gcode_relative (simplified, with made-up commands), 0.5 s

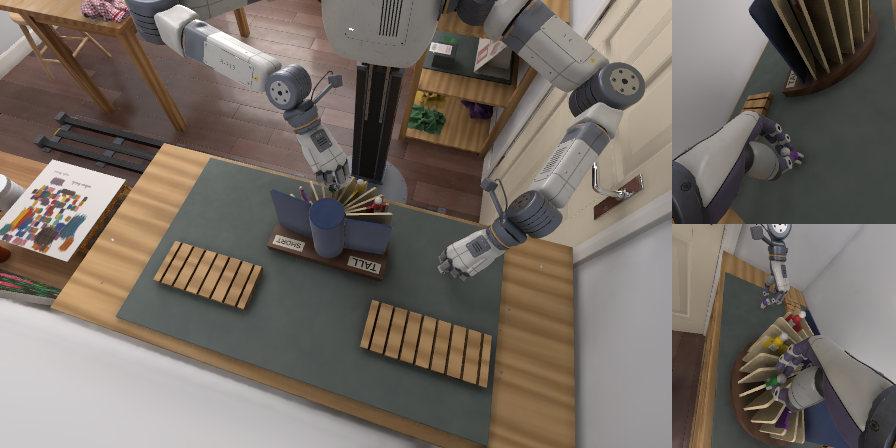R 488 -6 1041, 3 2 -100, 57 82 4, 20, tips 15 29 124, 24 65 125, 6 64 125, -10 41 64, -22 40 58. L 576 316 927, 0 0 -100, -63 78 0, 6, tips 15 -38 124, 24 -58 126, 6 -59 125, -10 -40 62, -21 -40 56. Base. Camera 910 128 1678, -43 -13 -89, -27 96 -1

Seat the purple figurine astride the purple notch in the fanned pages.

T1 G91 G1 X5.7 Y-17.9 Z46.9 A-1.3 B-3.7 C4.3 S15.9
T1 M100 (thumb) -0.1 2.2 0.0
T1 M100 (index) 0.0 -2.3 0.0
T1 M100 (middle) 0.0 -1.1 0.0
T1 M100 (ring) 0.0 -1.0 1.4
T1 M100 (little) -0.3 -1.1 0.9
T2 G91 G1 X-8.0 Y-15.4 Z46.5 A0.0 B0.0 C3.0 S0.0
T2 M100 (thumb) 0.0 -1.5 -0.6
T2 M100 (ring) 0.1 -0.9 -2.9
T2 M100 (little) -0.7 -1.3 -3.4
